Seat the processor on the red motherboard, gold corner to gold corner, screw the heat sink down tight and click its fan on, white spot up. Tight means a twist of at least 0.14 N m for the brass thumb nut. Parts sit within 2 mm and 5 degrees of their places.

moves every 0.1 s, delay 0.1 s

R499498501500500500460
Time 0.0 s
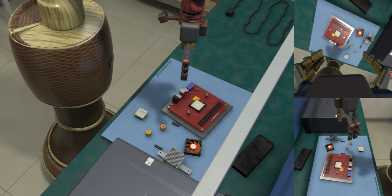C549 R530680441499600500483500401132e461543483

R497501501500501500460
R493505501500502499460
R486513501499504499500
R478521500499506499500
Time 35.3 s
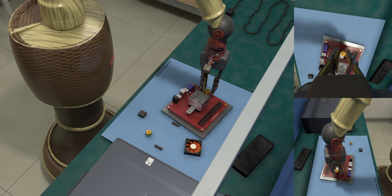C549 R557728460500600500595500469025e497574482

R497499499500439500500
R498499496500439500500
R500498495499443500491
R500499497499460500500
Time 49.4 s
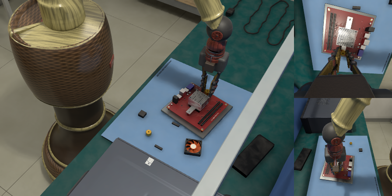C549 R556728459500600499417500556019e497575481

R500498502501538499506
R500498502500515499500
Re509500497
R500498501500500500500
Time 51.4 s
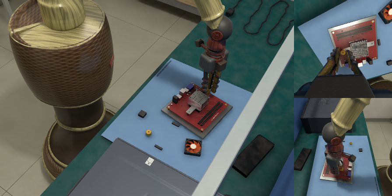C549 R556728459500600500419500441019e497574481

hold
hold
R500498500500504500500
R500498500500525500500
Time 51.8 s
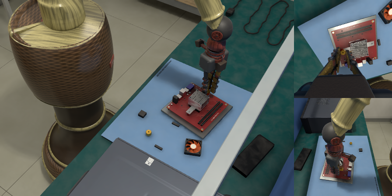C549 R556728459500600500419500441019e497574481

R499499500500548500500
R499499501500560500500
R499499501500563499500
R499499501500564499500
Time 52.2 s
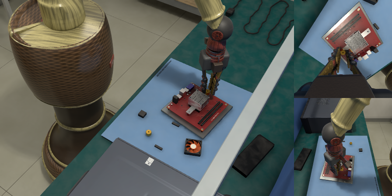C549 R556728459500600500400499491018e498574481

R499499500501565499500
R500499501501564499500
R499499501501560499500
R499499501500539500500
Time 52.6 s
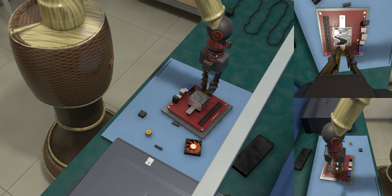C549 R556728459500600500431500572019e497574481

R498499500500517500500
hold
hold
R499499500500500500507
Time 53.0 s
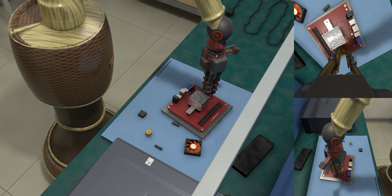C549 R556728459500600500460500591018e497574481

hold
hold
hold
hold
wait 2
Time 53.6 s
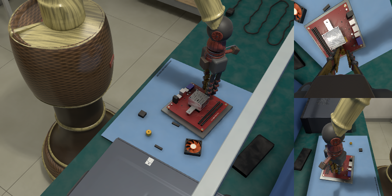C549 R556729459500600500460500591025e497575481

hold
R499489501
R498479500500499500508
R494467497500493500500
R488464492500486500500
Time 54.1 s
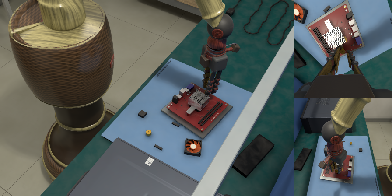C549 R556725460500600500459500591025e496572481

R481472486500476500500
R473485481500466500500
R464496475500455501500
R460498471499448501500
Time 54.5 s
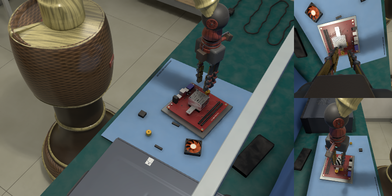C549 R549715455500600500433500574033e487564480

R457499470499445501500
R457499471499445500500
R457499471499446501500
R458498471499446501500
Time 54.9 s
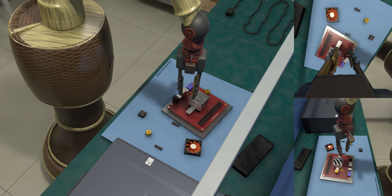C549 R530715441501600500400501499033e476559473

R458499471499446501500
R459500471499446501500
R460506472499447501500
R461515474499449501500
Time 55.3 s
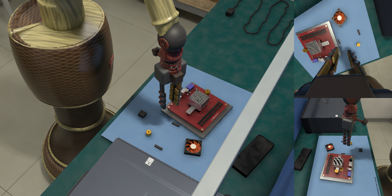C549 R515715431501600500422501437033e470558468

R466527478499456501500
R474535483499466501500
R484532490499478501500
R492523495499489500500
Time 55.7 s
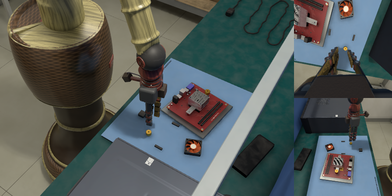C549 R502725421500600501473501404033e467564458

R497511499499496500500
hold
hold
hold
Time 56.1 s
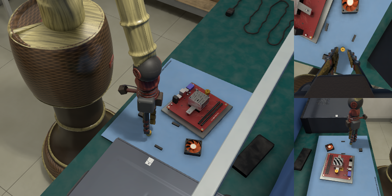C549 R500731420500600501483501401033e468568454

R500506501
R500514501
R500517501
R500514501
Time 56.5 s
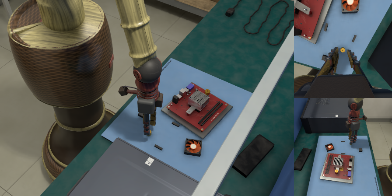C549 R500735420500600501483501401033e471572452

R499509501
R498505502499499500467
R499501501
hold
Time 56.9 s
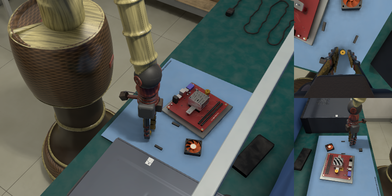C549 R500739420500600500484500401033e472574451

Re504501494
hold
hold
hold
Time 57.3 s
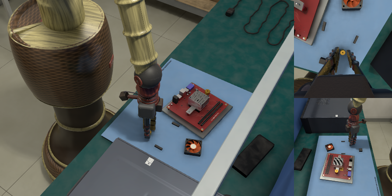C549 R500740420500600500484500401021e472574450

hold
hold
hold
R500489501500499500500
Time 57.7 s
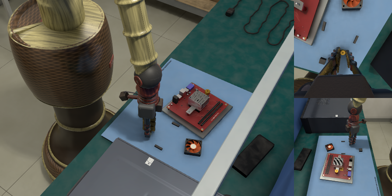C549 R500740420500600500484500401019e472574450

R502478502500495500500
R507462504500486500500
R512453508500476500500
R520449511500464500500
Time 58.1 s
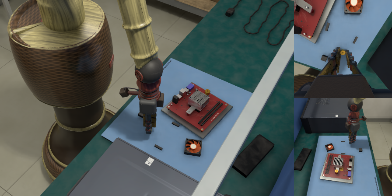C549 R501732420500600500492500400018e470568454

R524454514500453500500
R528468515500446501500
R530483515501442501500
R531494516501441501500
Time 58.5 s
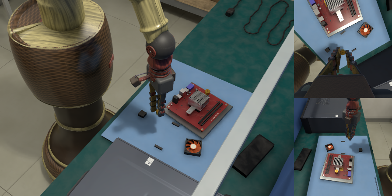C549 R512714426500600499560500420018e469558466

R531497515500441500500
R530498516500441499500
R529498516500442499500
R528498516500444499500
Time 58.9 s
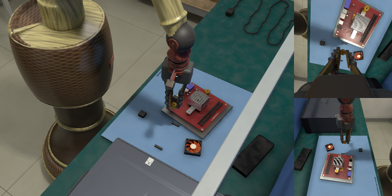C549 R524713431499600500598501481018e474559468

R527498514500448500500
R522499512500457500500
R516500509500467499500
R508504506500480499500
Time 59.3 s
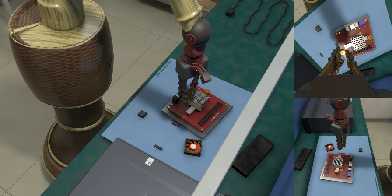C549 R535713436499600500586501551018e480561471

R503507503500490499500
R501505501
hold
hold
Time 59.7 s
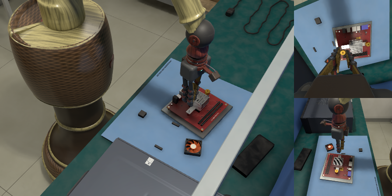C549 R537716437500600500575500567018e482563471

hold
R499505502
R499512502
R499519502
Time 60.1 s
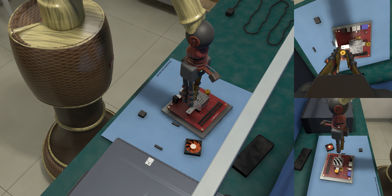C549 R537719438500600500575500566018e483565470

R499519501
R499515501500500500500
R499509501
R499503501
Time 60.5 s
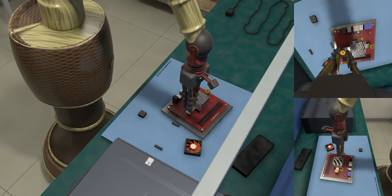C549 R537726438500600500575500566018e486569468

hold
R499498501
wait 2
R499499501
R499500501
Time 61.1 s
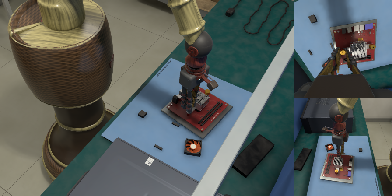C549 R537726438500600500575500566018e487570468

R499502501
R500503501
R499504501
R499504501
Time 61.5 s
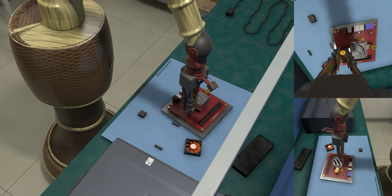C549 R537728438500600500575500566018e487571468

hold
hold
R499500501500524500500
R499499501500549500500
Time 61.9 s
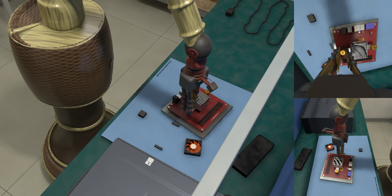C549 R537728438500600500576500565018e488571468

R500499501500561500500
R500499501501562500500
R500499501501562499500
R500499501500562499500
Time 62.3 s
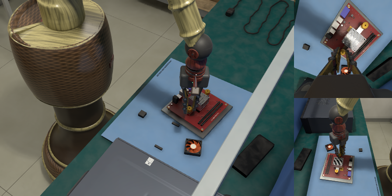C549 R537728438500600500597500475018e488571468

R500499501500562499500
R500499500500562499500
R500499500500562499500
R500499500500562499500
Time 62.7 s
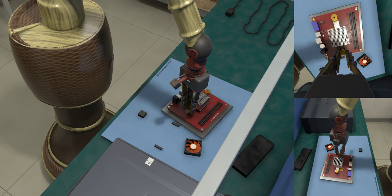C549 R537728438500600500543500410018e488571468

R500499500500562499500
R500499500500563499500
R500499500500563499500
R500499500500562499500
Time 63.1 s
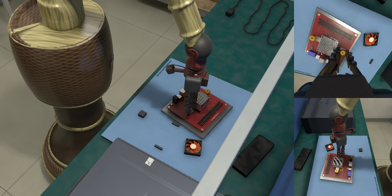C549 R537728438499600500468500405018e488571468

R500499500500562499500
R500499500500562499500
R500499500500562499500
R500499500500562499500
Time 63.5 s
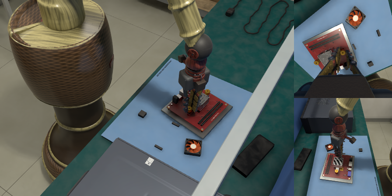C549 R537728438499600500404499474018e488572468

R500499500500562499500
R500499500499562499500
R500499500499562499500
R500499500499562499500
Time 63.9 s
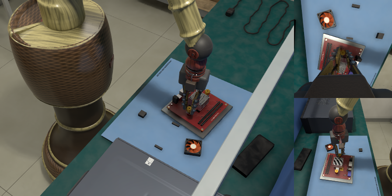C549 R537728438499600500412499548018e488572468

R500499500500562499500
R499499500499562499500
R499499500499562499500
R499499500500558499510
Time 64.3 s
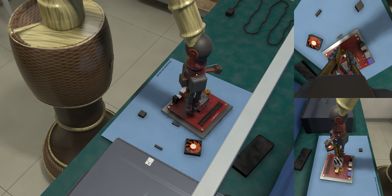C549 R537728438500600500492500600018e487572468

R499499500500538500507
R499499500499515500500
hold
hold
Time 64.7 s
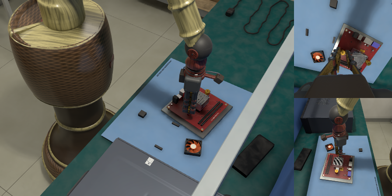C549 R537728438500600500525500597019e487572468

hold
hold
R500498501500500500500
hold
R499498501
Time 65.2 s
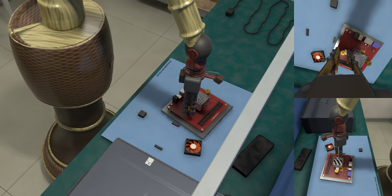C549 R537729438500600500525500597025e487572468

hold
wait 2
R499497501500476500500
R499496501500452500500
R499497501500440500500
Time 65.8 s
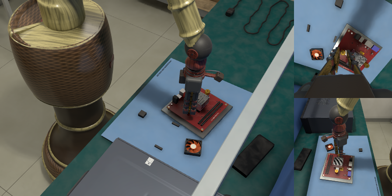C549 R537728438500600500493500600025e487571468

R499498500500439500500
R499498499499438500500
R498498498499438500500
R499498498500439500500
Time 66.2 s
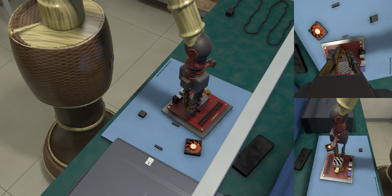C549 R537728437500600500426500568025e487571468

R500498497500439500500
R501498498500439500500
R501499500499439500500
R501499503499439500500
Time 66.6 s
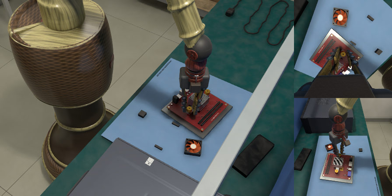C549 R538728436500600500403500477025e487571467

R499498505499439500500
R496498505500439501500
R494498504500439501500
R495498502500438500500
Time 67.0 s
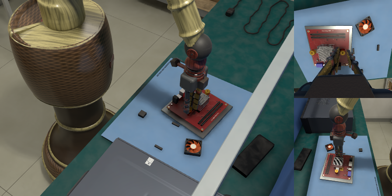C549 R537728438500600500454500411025e487571468

R497498500499438500500
R499498499499439500500
R501499499500439500500
R503499500500439500500
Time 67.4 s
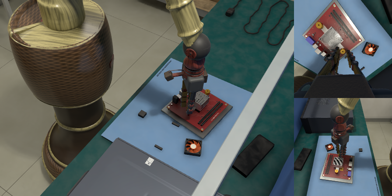C549 R536728437500600500528500404025e486571468

R504498502499439500500
R502498503499439500500
R500498502500439500500
R499498501500439500500
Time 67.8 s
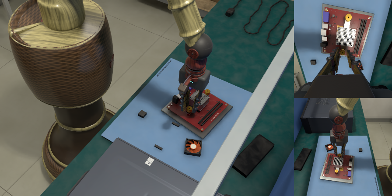C549 R537728438500600500591500459025e487571468

R499498501500439500500
R499498501499438500500
R499499501499442500490
R499499501500460500500
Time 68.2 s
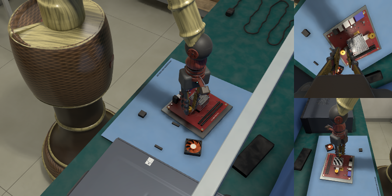C549 R537728438500600500586500552025e487571468

R499500501500484500500
R500499501500518500500
R499499501500545500500
R499498501500559499500
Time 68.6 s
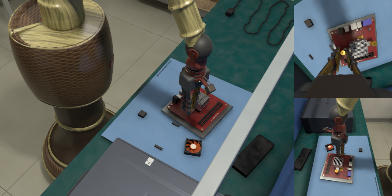C549 R537728438499600500587500548019e487572468

R500498501500562499500
R500498501500562500500
R500498501501562500496
R500498501500561499500
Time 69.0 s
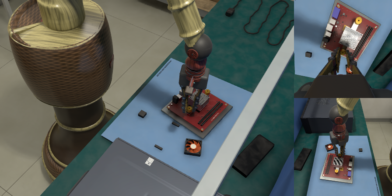C549 R537728438500600500593500464019e487572468

R500498501500561499500
R500498501500562499500
R500498501501562499500
R500498500501562499500
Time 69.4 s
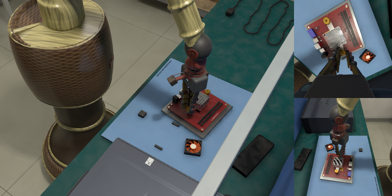C549 R537728438500600500522500403019e487572468

R500498500501562499500
R500498501500562500500
R500498501500562500500
R500498501500562499500
